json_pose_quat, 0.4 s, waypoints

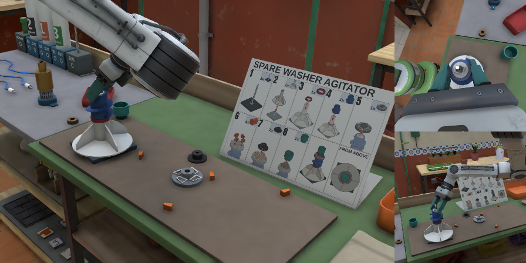R 661 204 180, -24 59 -77, 93 38 0, 47. Base. Camera 39 -763 635, 64 62 -46, 69 -72 1
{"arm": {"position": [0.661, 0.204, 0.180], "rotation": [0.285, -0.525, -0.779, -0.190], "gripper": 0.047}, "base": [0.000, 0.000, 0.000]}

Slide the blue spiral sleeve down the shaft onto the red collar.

{"arm": {"rotation": [0.285, -0.520, -0.782, -0.191], "gripper": 0.059}, "base": [-0.001, 0.000, 0.000]}
